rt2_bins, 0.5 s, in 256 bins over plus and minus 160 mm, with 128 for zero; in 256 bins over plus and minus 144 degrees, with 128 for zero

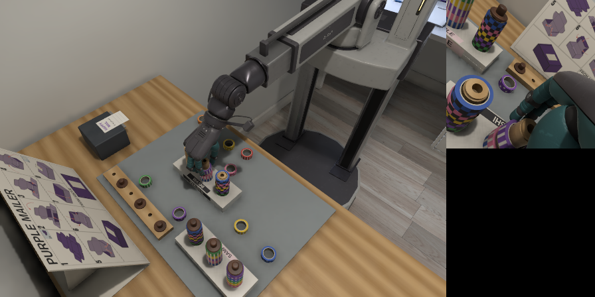R 712 -72 92, 0 0 -100, 99 -12 0, 31, tips 15 21 122, 24 66 123, 7 68 123, -7 29 64, -17 31 57. Base. Camera 1087 303 805, -49 -41 -77, -62 78 -1

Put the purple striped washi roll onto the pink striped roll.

0 128 128 125 128 128 128 209 127 133 127 128 126 128 127 127 128 128 128 128 127 128 129 128 128 128
